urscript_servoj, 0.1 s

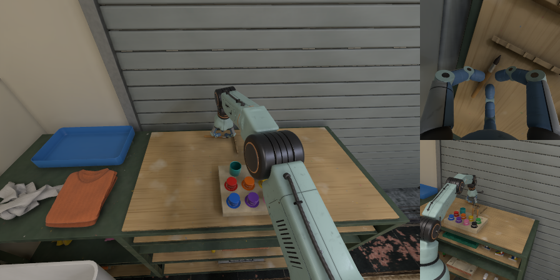R joints -10 54 39 -7 62 -162, 715 112 44, 25 -3 -97, -96 10 -25, 21, tips 0 -19 133, 16 9 133, -16 9 133. Torso joints 167. Base. Camera 63 206 622, 73 -3 -69, -5 -100 0
servoj([-0.1770, 0.9506, 0.6740, -0.1147, 1.0871, -2.8222])
rq_move(217)
set_thumb([0.000, -0.019, 0.133])
set_index([0.016, 0.009, 0.133])
set_middle([-0.016, 0.009, 0.133])
set_torso([0.167])
set_base([0.000, 0.000, 0.0000])

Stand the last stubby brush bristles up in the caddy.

servoj([-0.1760, 0.9489, 0.6815, -0.1134, 1.0792, -2.8182])
set_middle([-0.017, 0.009, 0.133])
set_base([0.000, 0.000, 0.0001])
